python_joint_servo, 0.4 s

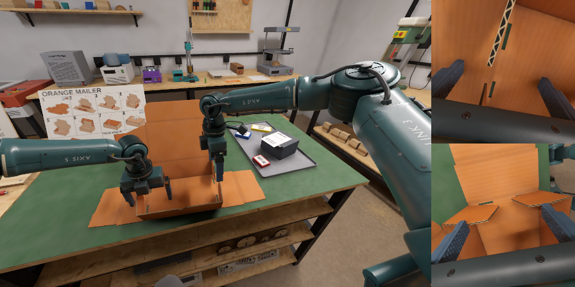R joints 107 24 -116 82 -65 78 -38, 494 -116 101, -12 1 -99, -99 2 12, 106. L joints 98 25 -116 90 -83 67 -120, 485 106 15, 1 0 -100, -3 -100 0, 109. Torso joints 407. Base. Camera 109 -21 472, 80 -20 -57, -24 -97 0
right.servo_j([1.872, 0.410, -2.022, 1.433, -1.138, 1.368, -0.660])
right.gripper.move(0.106)
left.servo_j([1.707, 0.432, -2.024, 1.566, -1.440, 1.176, -2.089])
left.gripper.move(0.109)
torso.move(0.407)
base.move(0.000, 0.000, 0.000)

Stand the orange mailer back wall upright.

right.servo_j([1.919, 0.440, -2.095, 1.611, -1.260, 1.199, -0.473])
right.gripper.move(0.088)
left.servo_j([1.684, 0.423, -2.036, 1.546, -1.445, 1.164, -2.084])
left.gripper.move(0.110)
torso.move(0.404)
